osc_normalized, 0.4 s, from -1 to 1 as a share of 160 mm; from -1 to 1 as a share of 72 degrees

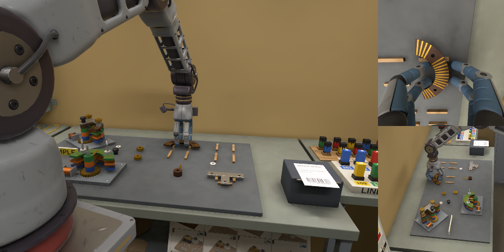R 928 73 28, -1 0 -100, 97 26 -1, 40, tips 18 -28 147, 18 28 146, -18 28 147, -18 -28 147. Base. Camera 84 -312 388, 87 38 -31, 40 -92 1

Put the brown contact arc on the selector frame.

[0.000, 0.000, 0.000, 0.000, 0.000, 0.000, 0.62, 0.000, 0.045, 0.000, 0.000, -0.051, 0.000, 0.000, -0.042, 0.000, 0.000, 0.050, 0.000, 0.000, 0.000, 0.000]
